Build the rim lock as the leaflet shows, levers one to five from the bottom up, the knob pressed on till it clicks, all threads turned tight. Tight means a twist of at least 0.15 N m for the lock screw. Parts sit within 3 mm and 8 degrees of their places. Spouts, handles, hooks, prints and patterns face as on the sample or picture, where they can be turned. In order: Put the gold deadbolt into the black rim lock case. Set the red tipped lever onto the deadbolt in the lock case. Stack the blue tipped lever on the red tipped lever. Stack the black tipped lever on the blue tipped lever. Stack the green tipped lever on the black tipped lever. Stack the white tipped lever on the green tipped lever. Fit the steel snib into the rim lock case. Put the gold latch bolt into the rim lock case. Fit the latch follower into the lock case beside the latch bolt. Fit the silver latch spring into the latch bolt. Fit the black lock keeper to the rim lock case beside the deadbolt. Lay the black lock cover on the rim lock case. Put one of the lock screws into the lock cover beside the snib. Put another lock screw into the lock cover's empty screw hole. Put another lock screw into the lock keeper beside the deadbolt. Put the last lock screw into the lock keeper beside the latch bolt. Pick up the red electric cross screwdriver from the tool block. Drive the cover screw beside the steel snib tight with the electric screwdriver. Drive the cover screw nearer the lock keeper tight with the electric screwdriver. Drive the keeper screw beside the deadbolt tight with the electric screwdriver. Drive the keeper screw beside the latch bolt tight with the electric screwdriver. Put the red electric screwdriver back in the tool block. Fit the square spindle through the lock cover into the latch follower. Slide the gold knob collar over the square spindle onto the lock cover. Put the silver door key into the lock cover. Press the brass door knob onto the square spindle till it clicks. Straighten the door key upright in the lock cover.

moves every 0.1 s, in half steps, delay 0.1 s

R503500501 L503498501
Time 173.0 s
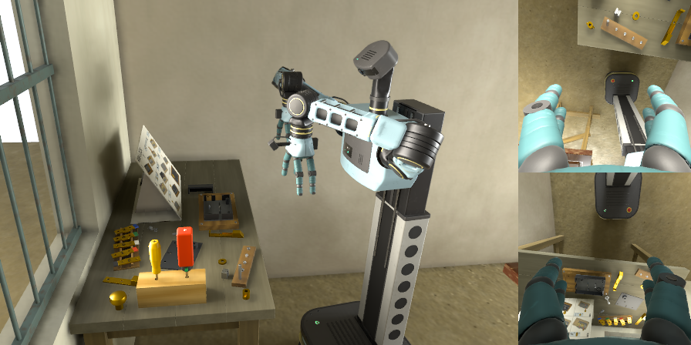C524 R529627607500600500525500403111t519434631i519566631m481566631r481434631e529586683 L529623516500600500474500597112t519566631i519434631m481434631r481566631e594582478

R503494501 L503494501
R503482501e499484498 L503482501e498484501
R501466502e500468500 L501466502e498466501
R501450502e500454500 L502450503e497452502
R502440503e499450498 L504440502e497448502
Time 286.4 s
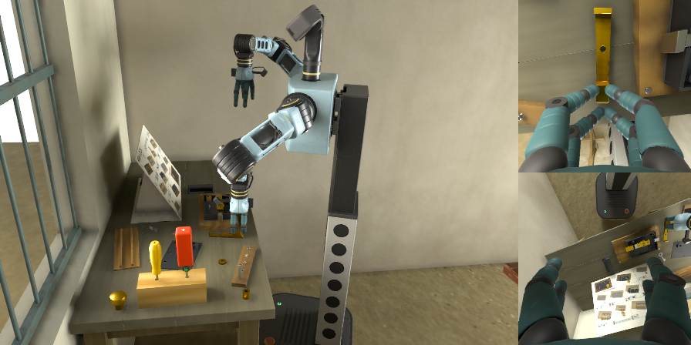C524 R487602660500600500478500402111t519434631i519566631m481566631r481434631e522561726 L485699573499600500503500600003t519507631i519488630m481494631r481506631e485606507

Lt500480488i500530482m500530479r500470479
hold
Lm500529480r500471480
L501502497
L501494497
L502484499
L498462504500494500500
L494442513497486499500
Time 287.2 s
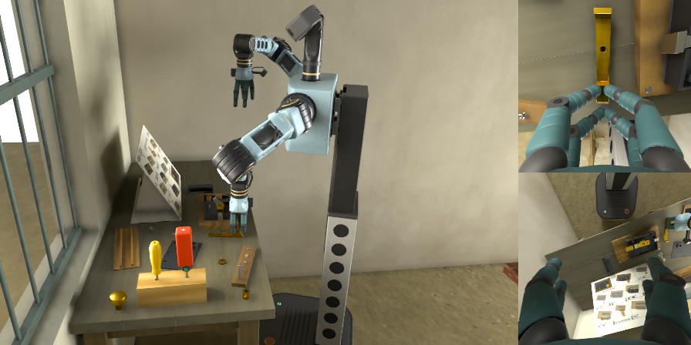C524 R486602660500600500478500402111t519434631i519566631m481566631r481434631e522561726 L485697573500600500502500600003t519506631i519488630m481495631r481505631e485605506

L481432534494468499500e473482520
L471434555493448497500
L459438569492432498500
L455444577492426498500
L453452581491424497500
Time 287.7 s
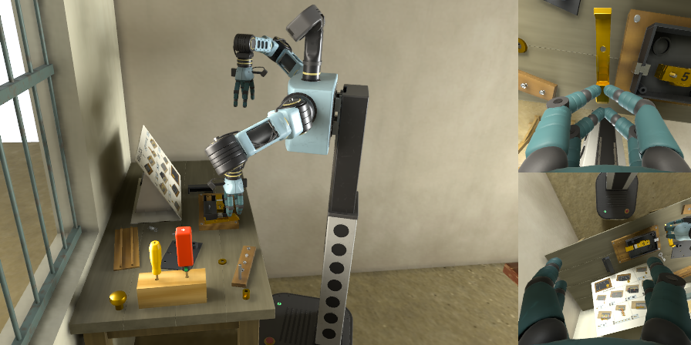C524 R486602660500600500478500402111t519434631i519566631m481566631r481434631e522561726 L477683584503600495463506593003t519506631i519488631m481495631r481505631e476604515

L452462584492424495500
L450474588492424495500
L446486590494424494500e460512586
L445494591494424494500e466510587
L445500591496424493500
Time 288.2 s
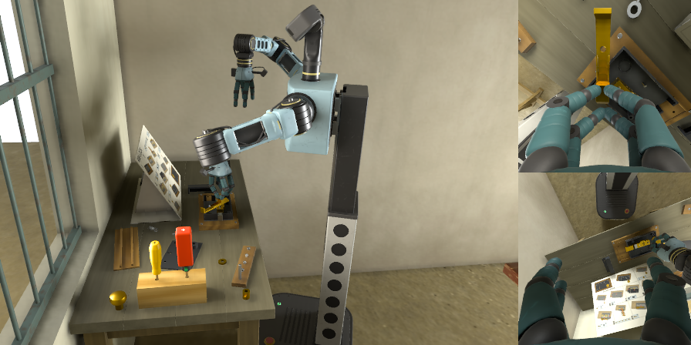C524 R486602660500600500478500402111t519434631i519566631m481566631r481434631e522561726 L466678604512599492418514556003t519506631i519488631m481495631r481505631e466606534

L445502591497424495500
L446504590498426494500
L446506585498428494500
L450508578500432493500
L462520558499448496500
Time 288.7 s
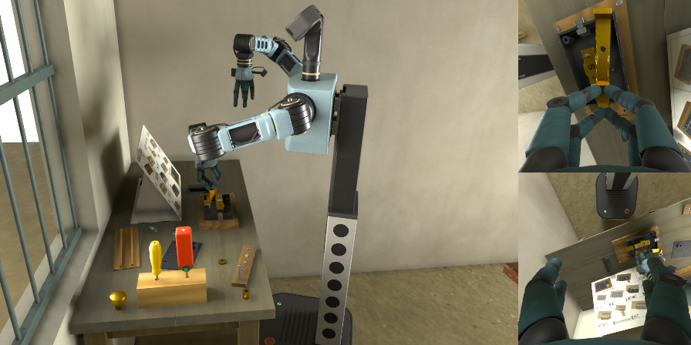C524 R486602660500600500478500402111t519434631i519566631m481566631r481434631e522561726 L453679624521598499402521503003t519506631i519488631m481495631r481505631e463610553

L475528538502464499500
L488530518501482502500
L496524505
L499514498
hold
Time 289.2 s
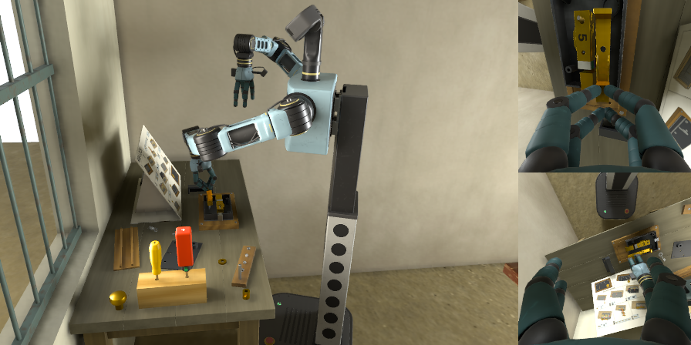C524 R486602660500600500478500402111t519434631i519566631m481566631r481434631e522561726 L450685630522597503403522487003t519506631i519488631m481495631r481505631e464613558

hold
hold
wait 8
L502496496
hold
hold
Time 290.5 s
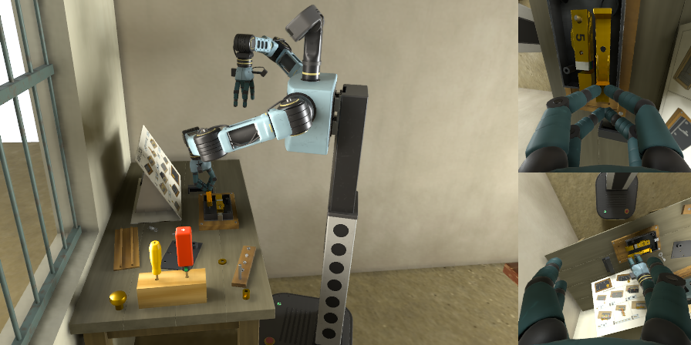C524 R486602660500600500478500402111t519434631i519566631m481566631r481434631e522561726 L450685629522598503403522487003t519506631i519488631m481495631r481505631e464613558

L502498499
hold
L502498499499500498500
L502502499499500496500
L500506500498500494500
L497510499499500496500
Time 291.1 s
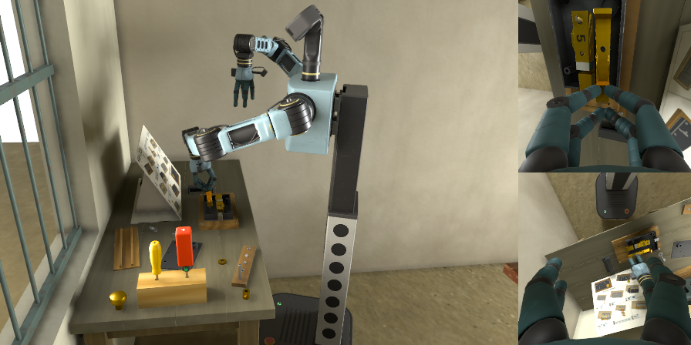C524 R486602660500600500478500402111t519434631i519566631m481566631r481434631e522561726 L450685629523597503404523487003t519506631i519488631m481495631r481505631e464613559

L499512498
L499508498
L499504498501500504500
L502500499499500513500
L506500498499500520500
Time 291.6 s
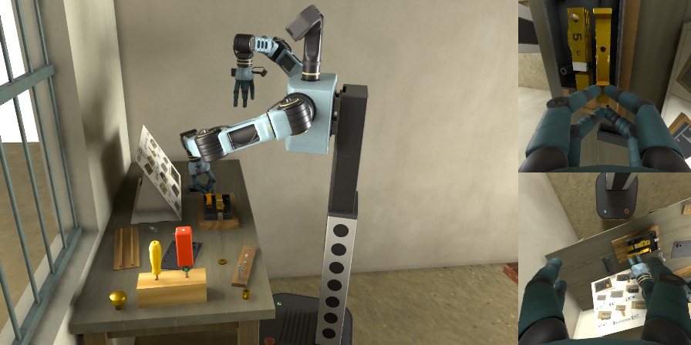C524 R486602660500600500478500402111t519434631i519566631m481566631r481434631e522561726 L449687629524597503404524487003t519506630i519488631m481495631r481505631e464614559

L509500499498500525500
L511500498496500527500
L509500499496500524500
L507498500496500517500
L504498499499500510500
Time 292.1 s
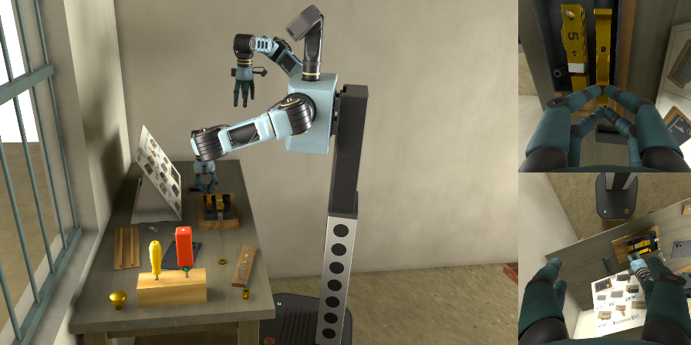C524 R487602660500600500478500402111t519434631i519566631m481566631r481434631e522561726 L450688629505600500401505487003t519506630i519487631m481495631r481505631e464612557

hold
hold
hold
hold
L502504499497500499500
L502510499
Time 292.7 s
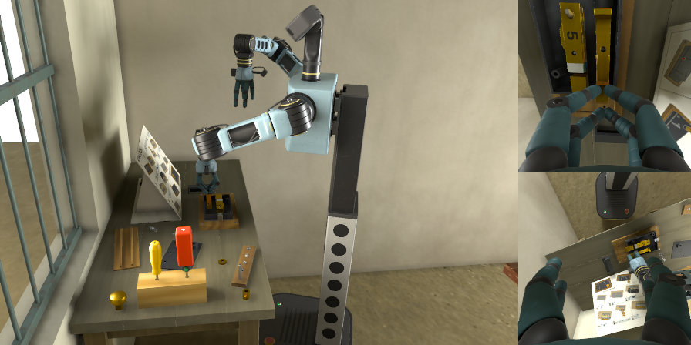C524 R487602660500600500478500402111t519434631i519566631m481566631r481434631e522561726 L451688630503600500401503487003t519506630i519487631m481495631r481505631e464612557

L502516499497500499500
L502520499
L502518499
L502516499
hold
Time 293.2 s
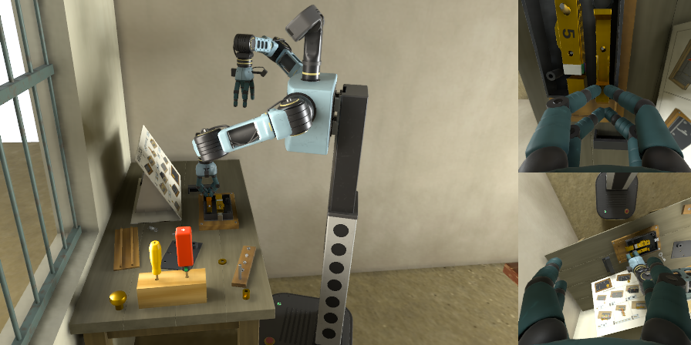C524 R486602660500600500478500402111t519434631i519566631m481566631r481434631e522561726 L451692630503600499401503487003t519506630i519487631m481495631r481505631e464614559

hold
hold
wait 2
Lt500483490i500528484m500526482r500474482
L503500498t500492495i500518492m500513492r500486492
Lt500503500i500504499m500498499r500502499
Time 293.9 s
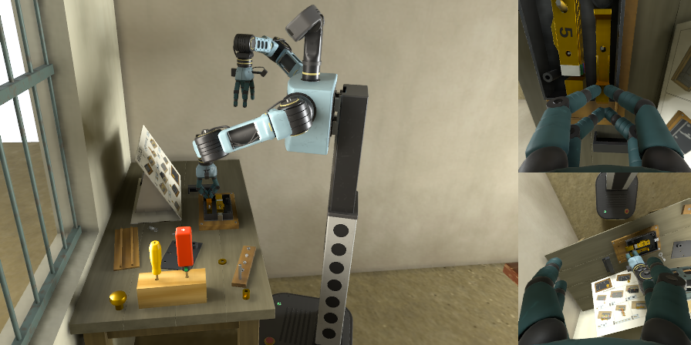C524 R486602660500600500478500402111t519434631i519566631m481566631r481434631e522561726 L451693630503600499401503487003t519506630i519488631m481495631r481505631e465615559

Lt500507501i500499501m500492501r500508501
L501498497t500507501m500493501
Lt500506501i500497501
Lt500506501i500499500r500503500
hold
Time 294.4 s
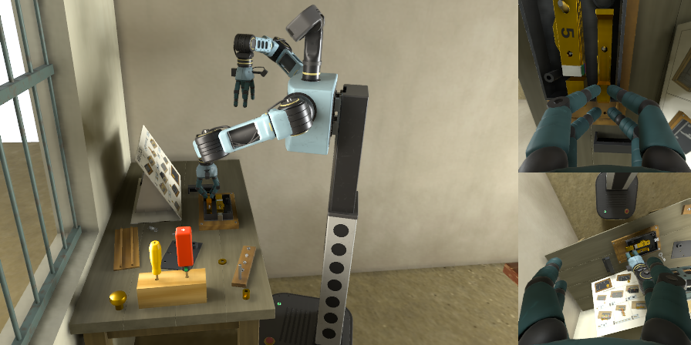C524 R487602660500600500478500402111t519434631i519566631m481566631r481434631e522561726 L451693630503600499401503487008t519511630i519487631m481487631r481513631e465615559

L499494498t500506502
L499486498t500507502
L501470497
L501450494
L509444473502502499500t500501500i500498500m500498500r500501500
L522452438502504499500t500498500
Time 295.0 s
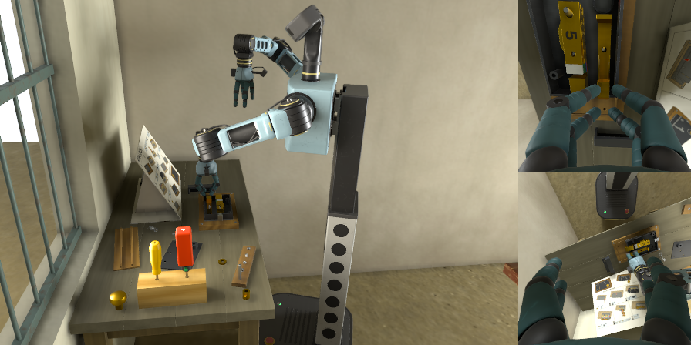C524 R486602660500600500478500402111t519434631i519566631m481566631r481434631e522561726 L451687629503600499401503487015t519518632i519487631m481487631r481514631e463611556

L532466405503508501500i500499500
L537476385503510501500
L540482378504510499500
L541484376504510499500
L542486377504510499500e550470379
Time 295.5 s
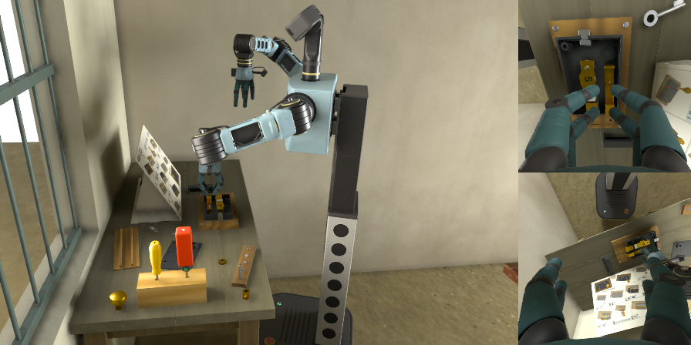C524 R486602660500600500478500402111t519434631i519566631m481566631r481434631e522561726 L458680608502600502400502493014t519515632i519485631m481485631r481514631e468607530

L542488377504510499500
L542492377504510499500
L543494376503510498500
L543498376502512499500
L542498377502512499500
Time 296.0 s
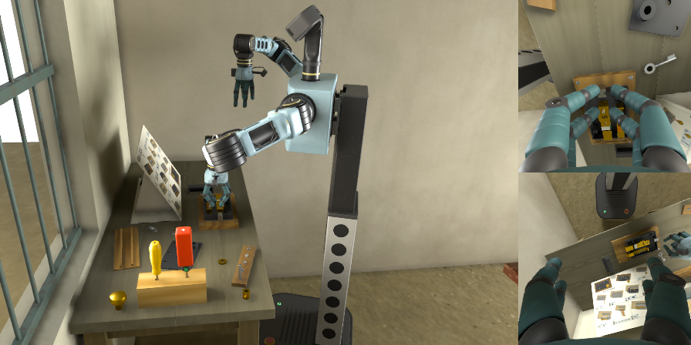C524 R486602660500600500478500402111t519434631i519566631m481566631r481434631e522561726 L466677581502600506400502501014t519515632i519485631m481485631r481514631e486600504

L542500377503510501500
L542500377504510499500
L542500377504510499500
L540498378504510499500
L541500380503510501500e628454481
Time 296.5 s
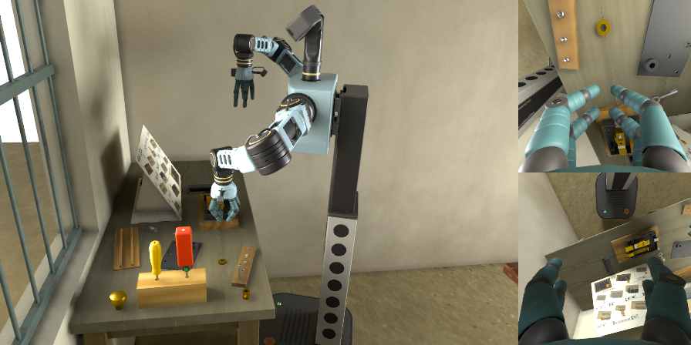C524 R486602660500600500478500402111t519434631i519566631m481566631r481434631e522561726 L475677553502600510400501509014t519515632i519485631m481485631r481514631e516590490

L541504380503510501500e623460494
L541510380503510501500
L541516380503510498500
L540518381503512498500
L540522381504512499500e554480513
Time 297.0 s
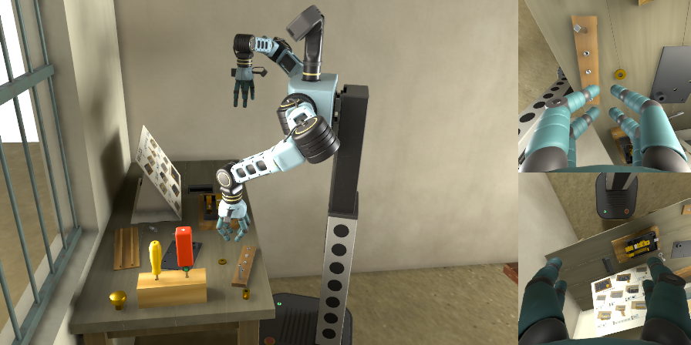C524 R487602660500600500478500402111t519434631i519566631m481566631r481434631e522561726 L484679526503599513401501517014t519515632i519485631m481485631r481514631e540581490

L538522382503512501500e545486511
L539524384503510501500e534492509
L537522395503510501500e520500506
L530522411503508501500e514506503
L522522438
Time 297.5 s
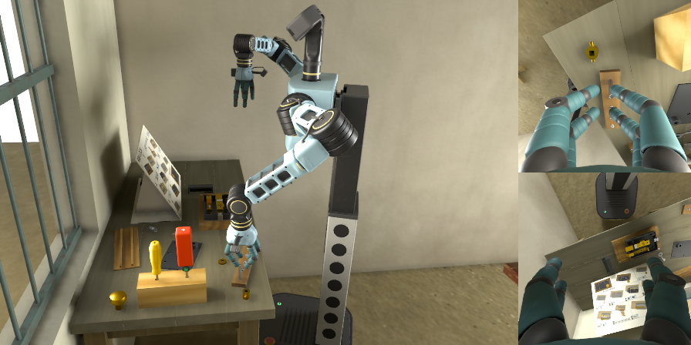C524 R486602660500600500478500402111t519434631i519566631m481566631r481434631e522561726 L492685501504599517403500524014t519515632i519485631m481485631r481514631e547580492

L513522465
L507518486497502499500
L503510498
hold
hold
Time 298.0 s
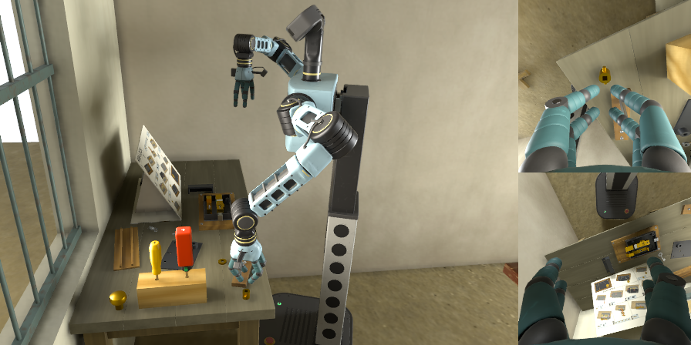C524 R486602660500600500478500402111t519434631i519566631m481566631r481434631e522561726 L494689494505599516404501526014t519515632i519485631m481485631r481514631e546581491

hold
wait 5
L502498503
hold
L502498503
hold
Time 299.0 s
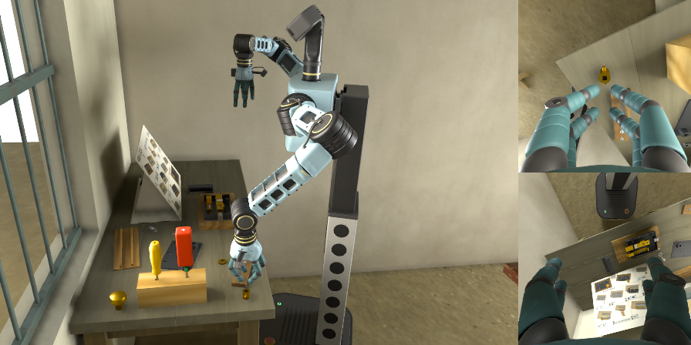C524 R486602660500600500478500402111t519434631i519566631m481566631r481434631e522561726 L494689494505599516404501526014t519515632i519485631m481485631r481514631e546581491

hold
L502508503501496502500
L503518505501492502500
L503532505501488502500
L503542505501488502500
L502542503
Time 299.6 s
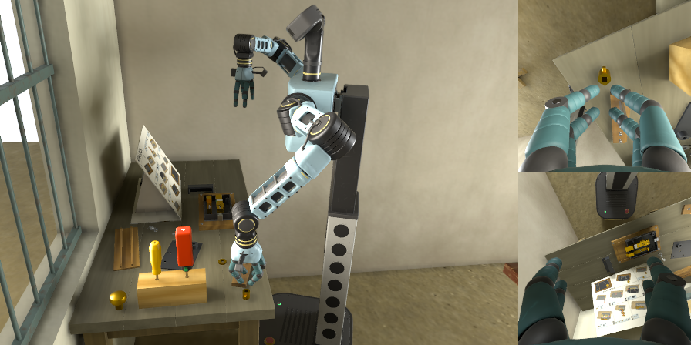C524 R486602660500600500478500402111t519434631i519566631m481566631r481434631e522561726 L494693495504598517402500522014t519515632i519485631m481485631r481514631e543583490

L501532502500496500500
L501516502
hold
Lt500499500
Lt500499499
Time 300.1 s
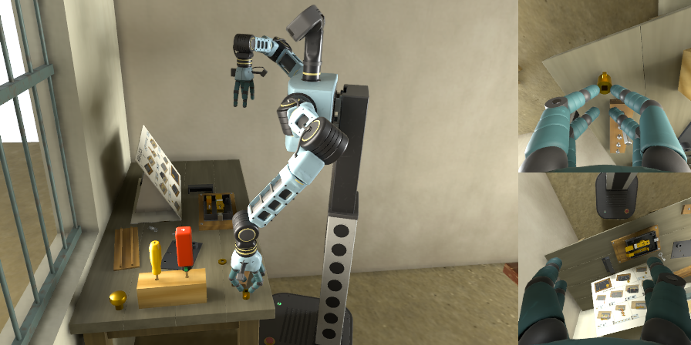C524 R486602660500600500478500402111t519434631i519566631m481566631r481434631e522561726 L494698495503598517402500519014t519516632i519485631m481485631r481514631e540584490

Lt500498499m500506500r500494500
hold
Lt500499500m500506500
Lm500506500r500494500
Li500501500m500502499r500498499
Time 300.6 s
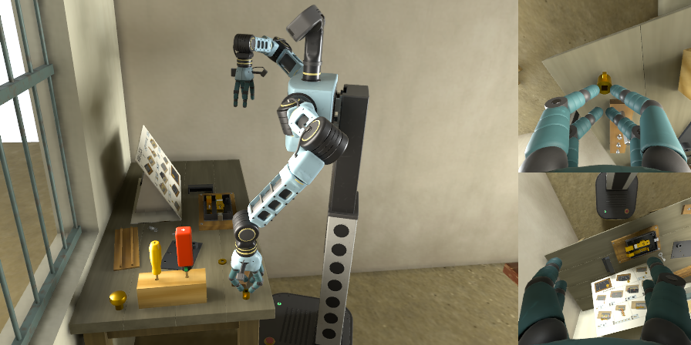C524 R486602660500600500478500402111t519434631i519566631m481566631r481434631e522561726 L494698495503598517402500519014t519515631i519485631m481492632r481508631e540584490

Lt500494498i500509497m500508496r500492496
hold
Lt500494498m500507497r500493497
L503500501i500506498m500508497r500493497
L503494501t500497499i500507497m500509496r500492496
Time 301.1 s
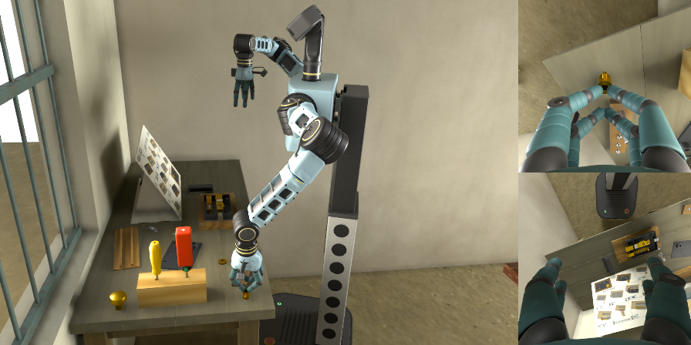C524 R486602660500600500478500402111t519434631i519566631m481566631r481434631e522561726 L494698495503598517402500519005t519510630i519490630m481494630r481506630e540584490

L503482501t500496499i500508497m500510496r500490496
L501462502500502500500t500495498i500509497m500511495r500489495e530490506
L501438502500504500500t500494497i500510496m500512494r500488494
L501414502503514501500t500495498i500508497m500510495r500490495
L502396506503524501500t500494498i500509496m500511495r500489495
